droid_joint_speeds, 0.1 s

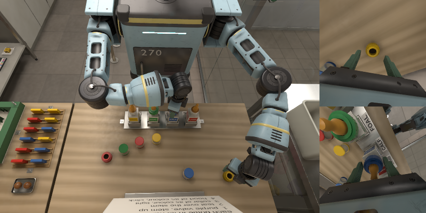R joints 90 4 -90 107 -99 92 33, 301 59 141, 0 0 -100, -93 36 0, 58. L joints 97 30 -114 55 104 -69 -18, 589 315 62, 0 0 -100, 65 76 1, 68. Torso joints 512. Base. Camera 678 -50 863, -48 5 -88, 2 100 4

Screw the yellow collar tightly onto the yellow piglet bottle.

[0.08, 0.00, 0.08, 0.02, 0.10, 0.06, 0.01, 0.47, -0.09, -0.03, 0.02, -0.08, -0.02, 0.06, -0.03, 0.39, 0.000, 0.000, 0.000, 0.00]
